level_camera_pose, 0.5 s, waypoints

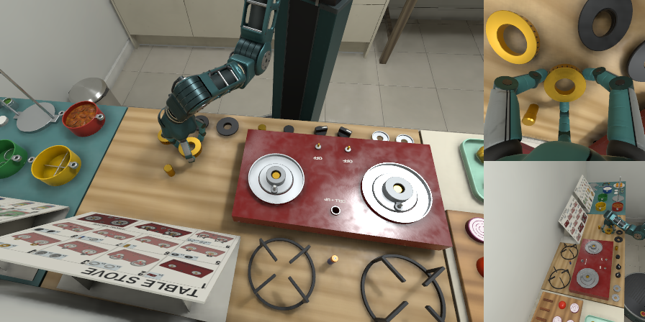R -211 637 422, 0 100 0, 97 0 -26, 65, tips 0 -40 152, 36 21 152, -36 21 153. Base. Camera 654, -7 87 49, 100 8 0
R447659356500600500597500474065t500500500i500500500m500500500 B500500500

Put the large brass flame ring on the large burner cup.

R448656355500600500597500475048t500515496i482489494m518490494
